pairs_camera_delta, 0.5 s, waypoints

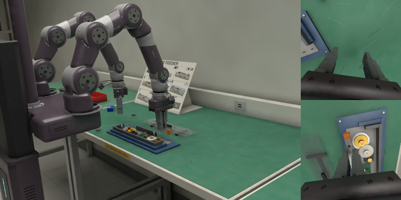R 49 111 1419, 6 97 25, -78 20 -59, 11. L -157 50 1721, 6 97 23, -11 -22 97, 62. Base. Camera 527, -6 -97 -24

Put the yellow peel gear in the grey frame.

R: position x=+0 y=+0 z=+0 grip=-11 | L: position x=-40 y=-25 z=+117 rotation rx=-1.4 ry=-33.6 rz=-8.0 | base forward=+0 left=+0 turn_left=+0.0
